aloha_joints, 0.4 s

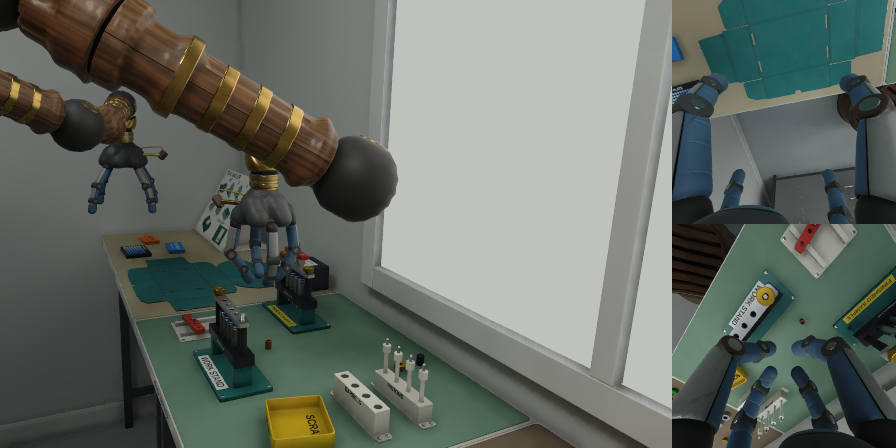R joints 51 62 -92 110 63 -97 95, 622 -199 191, 0 0 -100, 79 -62 0, 38, tips 0 -29 179, 28 0 179, 0 29 179, -28 0 179. L joints -12 65 63 63 -55 -100 47, 823 446 240, 0 0 -100, 0 -100 0, 195, tips 0 110 179, 110 0 179, 0 -110 179, -110 0 179. Torso joints 535. Camera -233 -817 520, 87 46 -20, 47 -88 4
[-0.203, 1.129, 1.105, 1.108, -0.959, -1.741, 0.827, 1.00, 0.000, 0.110, 0.179, 0.110, 0.000, 0.179, 0.000, -0.110, 0.179, -0.110, 0.000, 0.179, 0.894, 1.087, -1.606, 1.912, 1.094, -1.696, 1.659, 0.19, 0.000, -0.029, 0.179, 0.028, 0.000, 0.179, 0.000, 0.029, 0.179, -0.028, 0.000, 0.179, 0.535]

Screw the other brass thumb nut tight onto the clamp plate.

[-0.204, 1.129, 1.105, 1.108, -0.959, -1.741, 0.827, 1.00, 0.000, 0.110, 0.179, 0.110, 0.000, 0.179, 0.000, -0.110, 0.179, -0.110, 0.000, 0.179, 0.973, 1.150, -1.648, 1.799, 1.139, -1.595, 1.187, 0.19, 0.000, -0.029, 0.179, 0.028, 0.000, 0.179, 0.000, 0.029, 0.179, -0.029, 0.000, 0.179, 0.535]
